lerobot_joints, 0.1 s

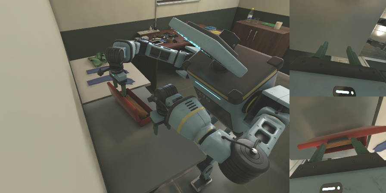R joints 137 46 -90 91 102 -103 37, 543 -275 198, -1 -1 -100, 16 -99 1, 83. L joints 127 20 -83 103 98 -97 -6, 453 36 142, 0 -1 -100, -100 1 0, 60. Torso joints 353. Base. Camera 730 408 719, -35 -69 -64, -89 46 -1
{"right_j1.pos": 137.4, "right_j2.pos": 45.8, "right_j3.pos": -89.6, "right_j4.pos": 90.9, "right_j5.pos": 101.9, "right_j6.pos": -102.6, "right_j7.pos": 36.9, "right_grip.pos": 76, "left_j1.pos": 127.4, "left_j2.pos": 19.8, "left_j3.pos": -82.8, "left_j4.pos": 103.4, "left_j5.pos": 98.2, "left_j6.pos": -97.4, "left_j7.pos": -6.3, "left_grip.pos": 54, "t1.pos": 353.0, "forward.pos": 0.0, "left.pos": 0.0, "turn_left.pos": 0.0}

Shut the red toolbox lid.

{"right_j1.pos": 136.3, "right_j2.pos": 46.1, "right_j3.pos": -89.8, "right_j4.pos": 91.7, "right_j5.pos": 101.0, "right_j6.pos": -101.5, "right_j7.pos": 37.2, "right_grip.pos": 72, "left_j1.pos": 127.5, "left_j2.pos": 19.9, "left_j3.pos": -82.8, "left_j4.pos": 103.5, "left_j5.pos": 98.2, "left_j6.pos": -97.4, "left_j7.pos": -6.2, "left_grip.pos": 54, "t1.pos": 353.1, "forward.pos": 0.1, "left.pos": 0.0, "turn_left.pos": 0.0}
